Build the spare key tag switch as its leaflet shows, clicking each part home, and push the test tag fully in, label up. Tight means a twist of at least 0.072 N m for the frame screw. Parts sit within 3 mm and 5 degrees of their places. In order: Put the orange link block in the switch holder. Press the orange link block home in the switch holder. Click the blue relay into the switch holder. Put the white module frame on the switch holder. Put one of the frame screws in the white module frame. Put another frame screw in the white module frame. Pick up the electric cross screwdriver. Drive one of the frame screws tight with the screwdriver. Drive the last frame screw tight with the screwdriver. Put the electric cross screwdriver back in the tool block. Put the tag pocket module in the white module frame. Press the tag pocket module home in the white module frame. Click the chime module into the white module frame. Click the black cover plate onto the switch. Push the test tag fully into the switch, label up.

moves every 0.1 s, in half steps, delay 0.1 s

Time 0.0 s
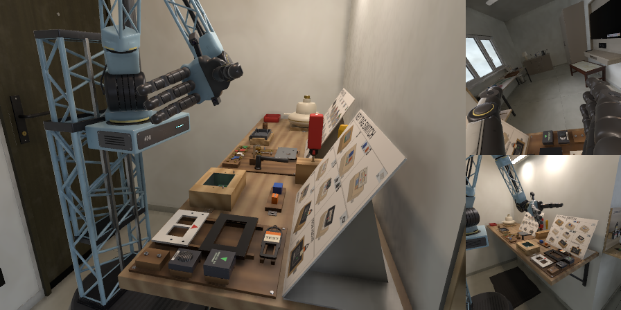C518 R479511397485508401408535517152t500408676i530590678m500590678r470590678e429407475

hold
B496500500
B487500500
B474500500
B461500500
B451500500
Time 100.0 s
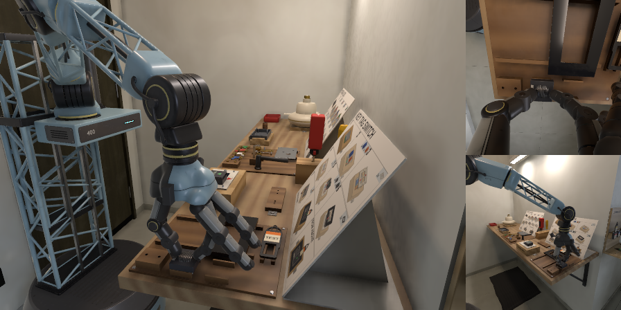C518 R476583372500600500597500474023t500475676i530622659m500522679r470620661e395466439

Ri500492506r500495504
Ri500492505r500498502
R498498501i500492505r500497502
R500484503i500492505
R502466509i500493504
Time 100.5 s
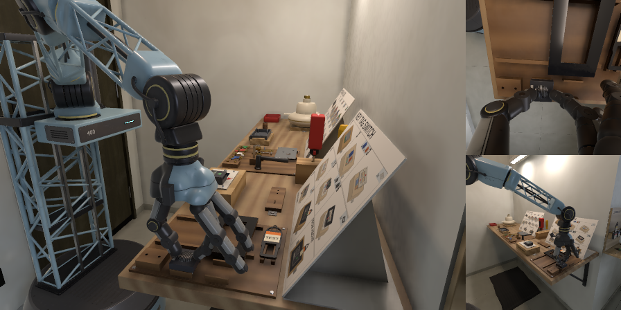C518 R476583372500600500597500474023t500475676i530608668m500522678r470608670e395465439

R506454534i500493504
R511452560i500493504
R514462585
R517474598i500494503e496442541
R519482604e499448541
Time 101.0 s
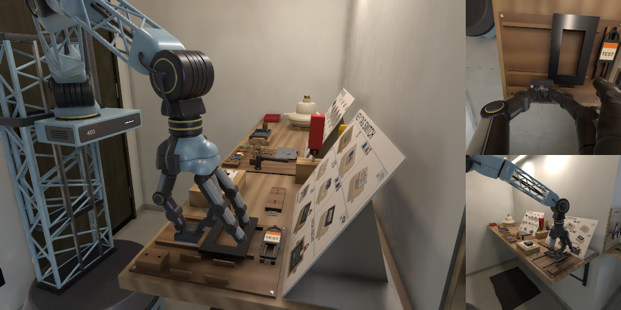C518 R478572386500600500597500474023t500475676i530599674m500522678r470605672e394451448

R519480604e503450543
R519480604e504452545
R519480604e504454545
R516480603e504458545
R518480602e505460546
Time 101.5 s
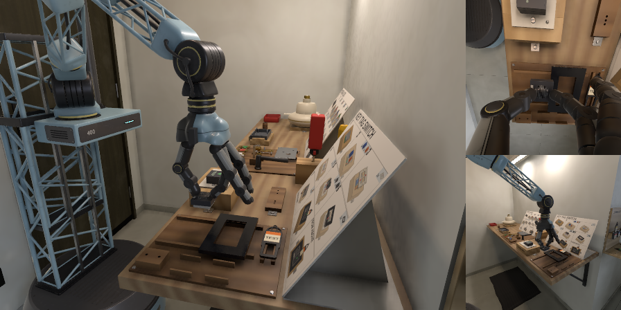C518 R483567414500600499596500474023t500475676i530595676m500522678r470605672e395438461

R518480602e505464546
R517480601e505466546
R518480602e505468546
R518480602e508470547
R519480604e508472547
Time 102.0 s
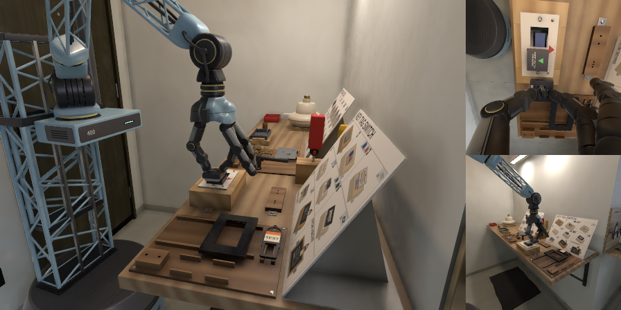C518 R487563438500600499596500474023t500475676i530595676m500522678r470605672e396430471

R518486599e510476543
R516506583500500500500e515488529
R511530564
R505542536
R504538515
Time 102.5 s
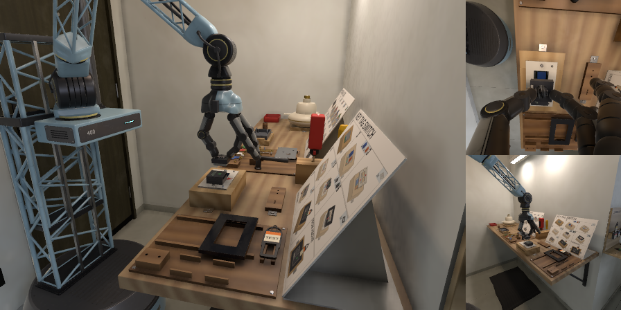C518 R491563462500600499597500474023t500475676i530595676m500522678r470605672e400425481

R501524504
hold
hold
hold
hold
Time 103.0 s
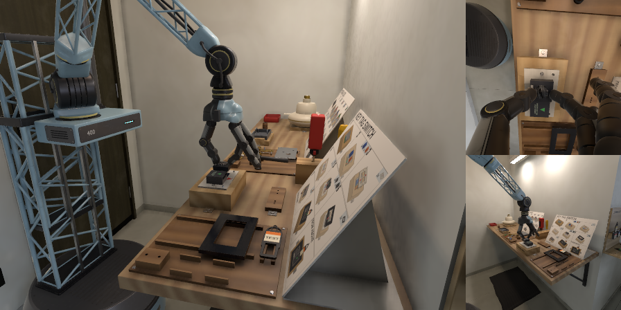C518 R492568464500600500596500474023t500475676i530595676m500522678r470605672e402427480

hold
hold
R498502497
R496504495503502500500
R495506494
R499508496
